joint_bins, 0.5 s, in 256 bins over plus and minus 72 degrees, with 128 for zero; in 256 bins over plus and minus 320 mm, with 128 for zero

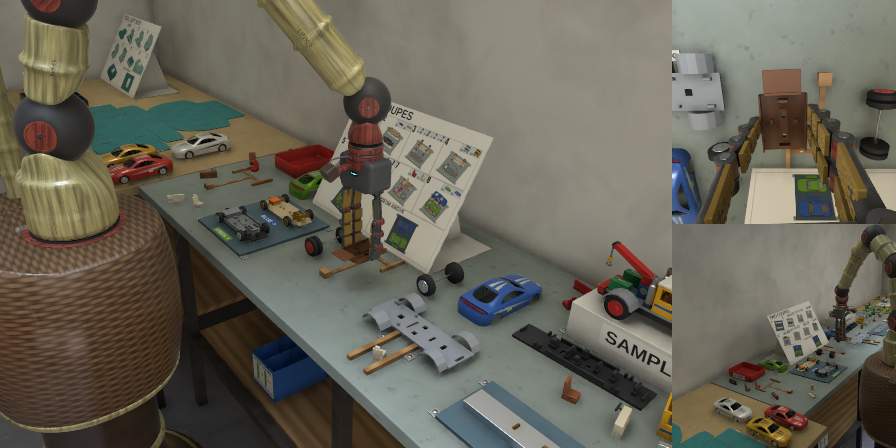R joints 34 13 35 93 0 39 -37, 478 -308 89, 0 0 -100, -4 100 0, 54. Torso joints 192. Base. Camera -158 -1096 647, 52 72 -46, 81 -58 1

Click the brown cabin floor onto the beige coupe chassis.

108 117 131 140 128 124 202 67 128 128 128 128
